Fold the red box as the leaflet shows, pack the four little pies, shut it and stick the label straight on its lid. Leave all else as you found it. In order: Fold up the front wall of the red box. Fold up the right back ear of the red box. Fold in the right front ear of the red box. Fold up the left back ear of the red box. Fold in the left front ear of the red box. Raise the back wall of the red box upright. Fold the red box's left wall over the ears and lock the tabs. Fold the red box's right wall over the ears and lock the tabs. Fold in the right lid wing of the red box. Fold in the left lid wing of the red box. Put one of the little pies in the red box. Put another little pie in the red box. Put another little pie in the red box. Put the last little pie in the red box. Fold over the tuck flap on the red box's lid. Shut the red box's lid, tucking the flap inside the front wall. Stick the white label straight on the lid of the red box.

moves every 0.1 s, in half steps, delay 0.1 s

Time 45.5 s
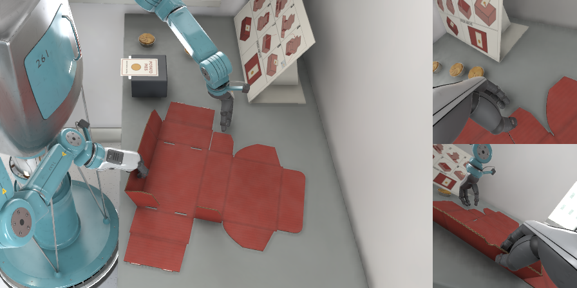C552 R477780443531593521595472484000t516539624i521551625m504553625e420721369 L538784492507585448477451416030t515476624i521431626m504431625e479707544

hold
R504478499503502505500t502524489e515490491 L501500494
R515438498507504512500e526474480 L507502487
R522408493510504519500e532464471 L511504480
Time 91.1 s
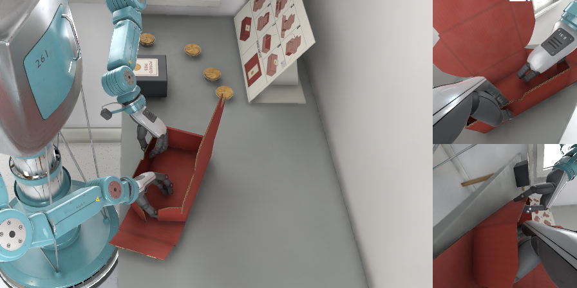C552 R495786423560579485525500597060t515509625i521584626m504584625e423711358 L484780459494596474403501524000t513461624i520449624m505447623e460721550

hold
hold
R500476500508508502500
R500452500513516505500
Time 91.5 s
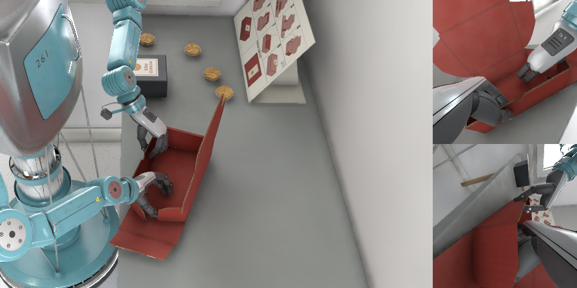C552 R495785423559579485525499597060t515509625i521584626m504584625e422711357 L484780459494596474403501524000t513461624i520449624m505447623e460721550

R500448498519522507500
R501458496523526508500
R500466498527530509500
R501466496527530509500
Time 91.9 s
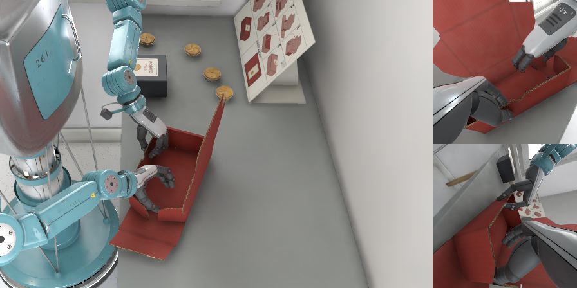C552 R494776423553584488541487590060t515509625i521584626m504584625e418710355 L484780459494596474403501524000t513461624i520449624m505447623e460721550

R501468496525528508500
R499468494525528508500
R499468489525530508500
R498470485525530508500
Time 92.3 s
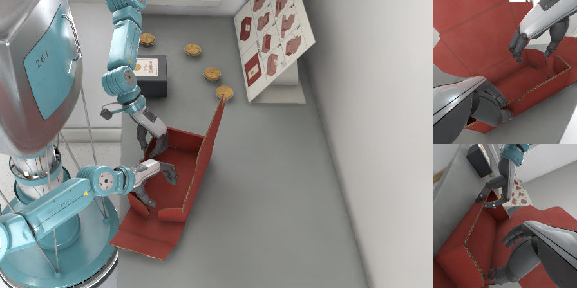C552 R494769422546589494560475576060t515509625i521584626m504584625e411712354 L484780459494596474403501524000t513461624i520449624m505447623e460721550

R497474481525528508500
R496480476525528508500
R495486470525530508500
R494492468525530508500
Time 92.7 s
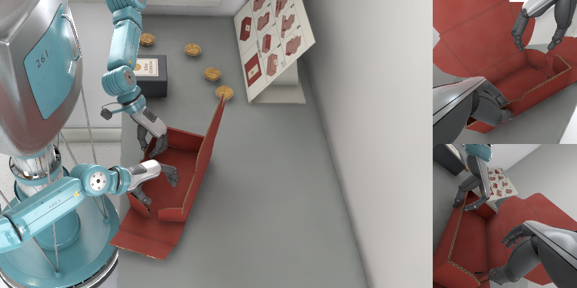C552 R492764418539592501576467556060t515509625i521584626m504584625e404712353 L484780459494596474403501524000t513461624i520449624m505447623e460721550

R492498467525528508500
R492502467525528508500e468498496
R492506465525528508500
R494510466524530510500
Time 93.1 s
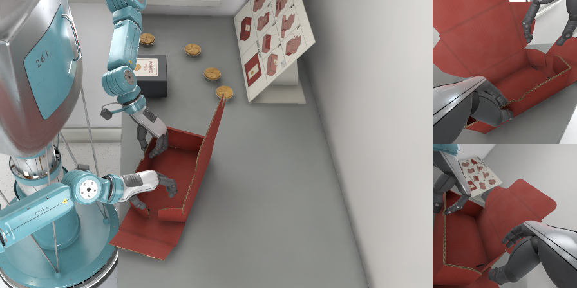C552 R490763411535593510587464532060t515509625i521584626m504584625e397712352 L484780459494596474403501524000t513461624i520449624m505447623e460721550

R493516469524530510500
R494520474525530508500
R495524478525528508500
R496530483525528508500
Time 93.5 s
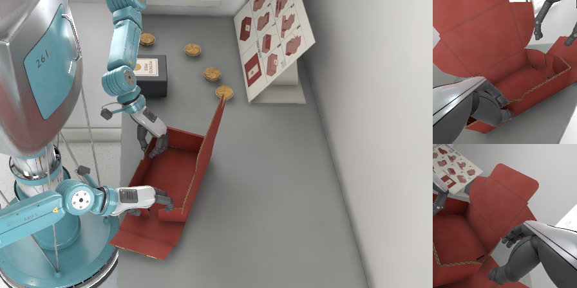C552 R488767405532593520594466506060t515509625i521584626m504584625e390715355 L484780459494596474403501524000t513461624i520449624m505447623e460721550

R499534489525530508500
R500536492523530508500
R499538494523528508500
R502540500521524507500
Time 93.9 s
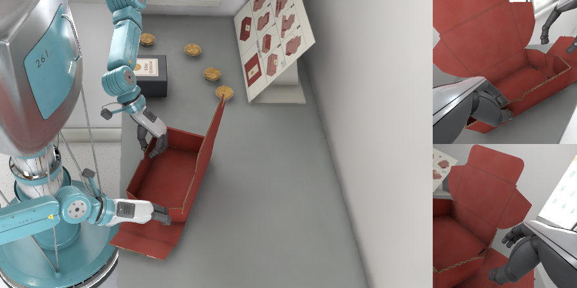C552 R488773403532590530594473481060t515509625i521584626m504584625e386721363 L484780459494596474403501524000t513461624i520449624m505447623e460721550

R508528525513516505500
R518512552
R523502565
R526500568
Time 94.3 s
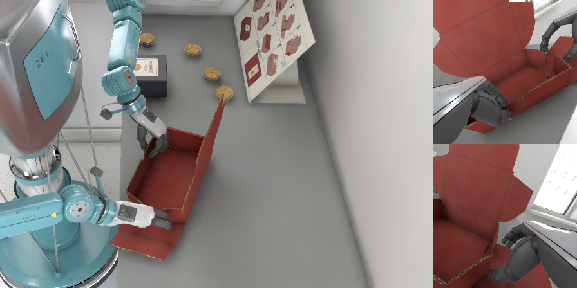C552 R490778410533588534593477470060t515509625i521584626m504584625e387728373 L484780459495596474403501524000t513461624i520449624m505447623e460721550

R531500565499500498500
R539500561e536522546
R547502551
R552502540i500501500
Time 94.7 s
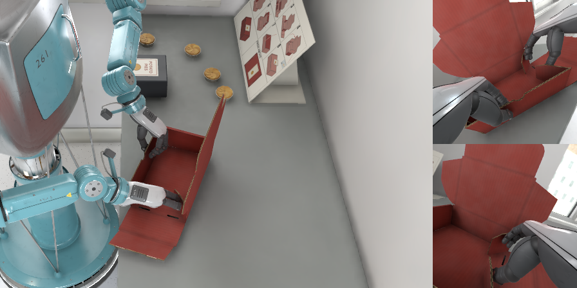C552 R497778423534588533592476470060t515509625i521584625m504584625e395732383 L484780459495596474403501524000t513460624i520449624m505447623e460721550

R535500525m500501500
R512498511 L496518507
R488498507m500507501
R469496511501498502500m500507501 Lt504476489i500517492
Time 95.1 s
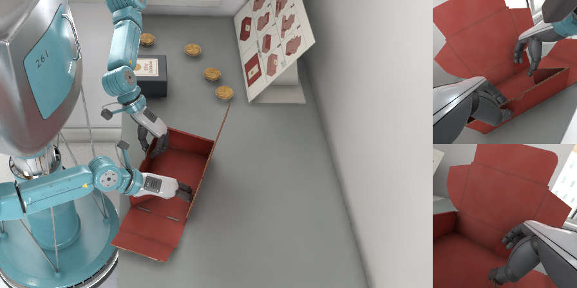C552 R502778427534588533592476470058t515509625i521585625m504580625e398734387 L484780459495596474403501524000t514459624i520448624m505446623e460721550

R453496513501498504500t500500499m500505500
R451496515501498504500
R453498515501500506500m501502500
R457498514502500507500t500498500m500499500
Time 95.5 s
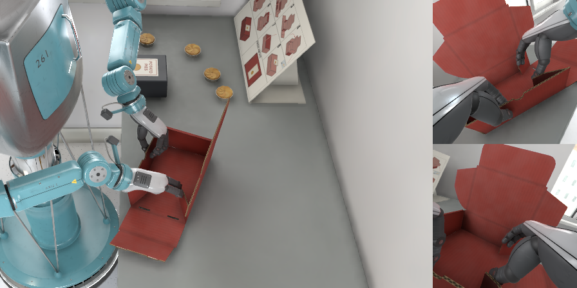C552 R493777430531589534593479470060t515510624i521585625m504587625e390733387 L484780459495596474403501524000t513460624i519448624m505446623e460721550

R473498510m500498500
R491496502501502502500 Lt505474488i501514493
R516484485505510503500t501495500
R532468471511518507500t501494500m500499500
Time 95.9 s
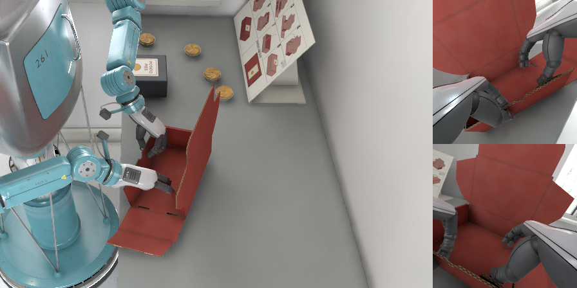C552 R488776432529589535593482469058t515512624i521585625m504585625e388733387 L483781459494596474403501524000t513461624i519450624m505448623e460722551

R526450469512526511500e522504503
R508442477513532515500e511506515
R493442478513534515500t500501501
R486450472513532515500
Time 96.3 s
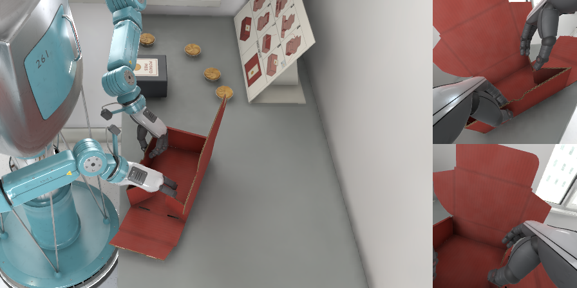C552 R492767426529588537588491452062t515507624i521585625m504584625e391734388 L484781459494596474403501524000t514460624i519449624m505447623e460721550

R480462462513532515500t500502500
R478474457511532515500
R477484453511532515500
R479488453513534515500
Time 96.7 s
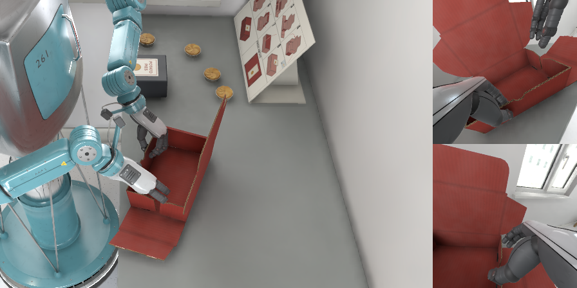C552 R487758418529588539572507431060t516509624i521585625m504584625e389735393 L484781459494596474403501524000t514460624i519449624m505447623e460721550

R477492451513534515500
R477494451513532515500
R478498449511532515500e501500502
R479500450511532515500
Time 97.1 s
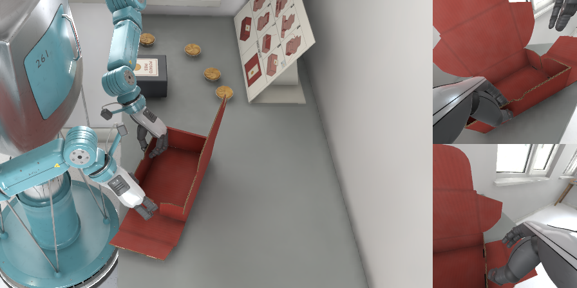C552 R482756408529587540552521417060t516509624i521585625m504584625e388735395 L484781459494596474403501524000t514460624i519449624m505447623e460721550

R480502448513532515500
R481504450513530515500e508500492
R489504469506520510500e508498485
hold
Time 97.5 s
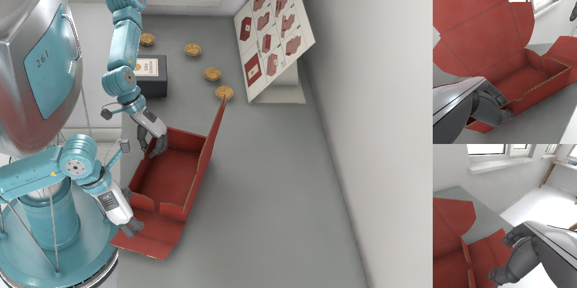C552 R478757398529586542530533411060t516509624i521585625m504584625e389735394 L484781459494596474403501524000t514460624i519449624m505447623e460722550

hold
hold
hold
hold
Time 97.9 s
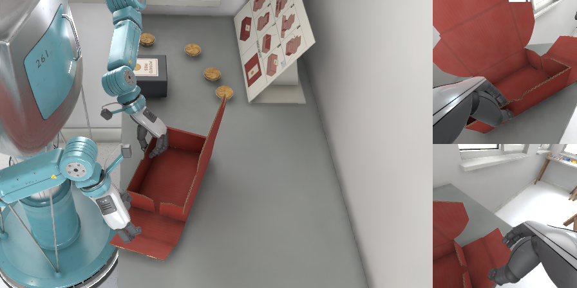C552 R478757397529587541529533410060t516509624i521585625m504584625e389735394 L484781459494596474403501524000t514460624i519449624m505447623e460721550

R502500499
hold
R502502500
R502502500
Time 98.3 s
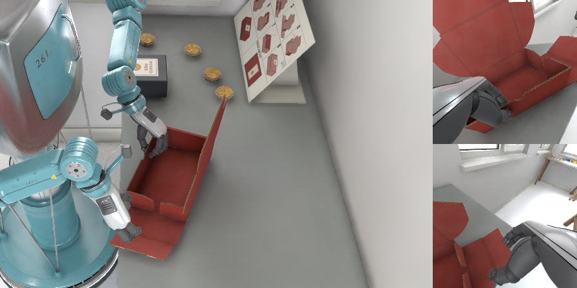C552 R478757397529587541529533410060t516509624i521585625m504584625e389735394 L484781459494596474403501524000t514460624i519449624m505447623e460721550

hold
hold
R495512480505512505500 L501516504501504502500
R487526460510524511500 L504516501501508502500
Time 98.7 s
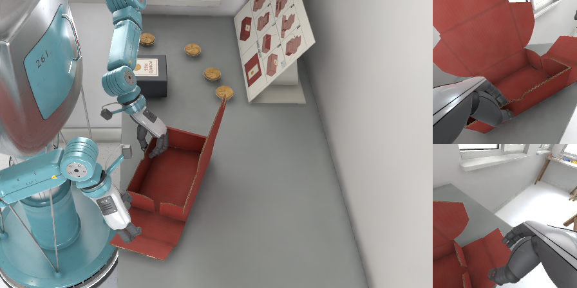C552 R478757397529587541528533410060t516509624i521585625m504584625e389735394 L484781459494596474403501524000t514460624i519449624m505447623e460721551

R484534449513530515500 L504518499502508500500
R485540451513530515500e505498489 L502518499504508501500
R493548463511530513500e507496479 L502518499
R498558473511530515500e512500493
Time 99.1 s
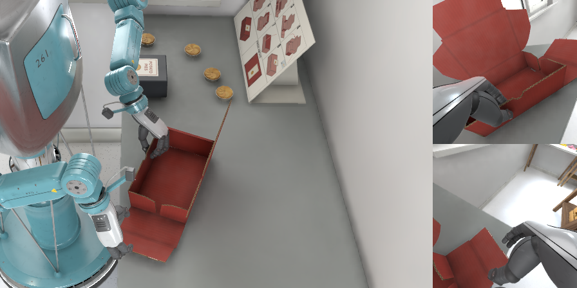C552 R475764387529586543505543410060t516509624i521585625m504584625e390735392 L485781459493596475405501530000t514460624i519449624m505448623e462720551

R505562487511530515500e523504508
R512560501509528513500e526502502
R518542527506518508500e523500499
R521518550501506502500e520500495
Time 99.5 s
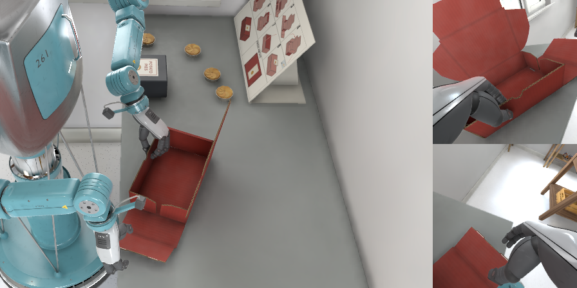C552 R476777386530585543483549415060t516509624i521585625m504584625e394735393 L485781459493597475405501530000t514460624i519449624m505448623e462720551

R518490560499494498500e513500499
R514468553496486493500
R507460545493478488500
R501464539489470485500e481500502
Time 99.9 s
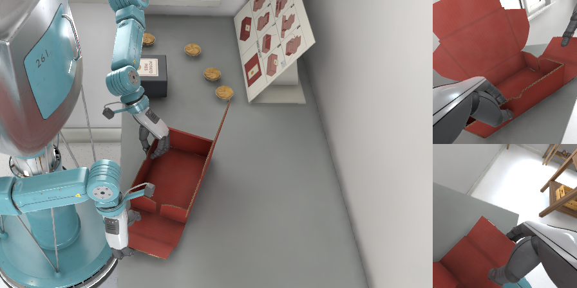C552 R479773397530585543489548413061t516509624i521585625m504584625e396735393 L485781459493597475405501530000t514460624i519449624m505448623e462720551

R499474531487466485500i500499500e474498496
R496482524487466485500
R495488519487466485500i500498500
R495490519487466485500
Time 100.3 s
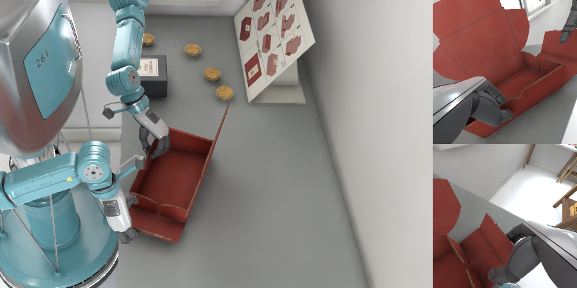C552 R478768403529586542515539409061t516509624i521586625m504584625e390734391 L485781459493597475405501530000t514460624i519449624m505448623e462720551

R495492519487468485500i500497500
R496494517487468485500
R498494518487466486500
R498494518485466486500
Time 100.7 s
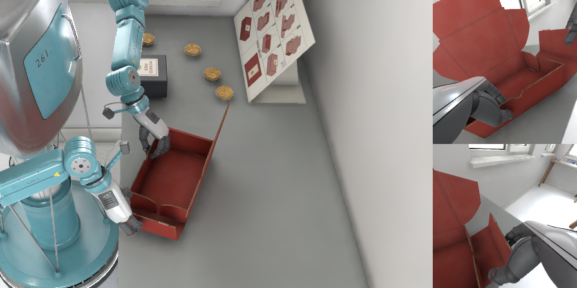C552 R477766407529587540540527412061t516509624i521585625m504584625e384732385 L485781459493597475405501530000t514460624i519449624m505448623e462720551

R498494518487466485500i500497500e484484463
R498496516487466485500
R498496516487466486500
R498498516487466486500i500497500
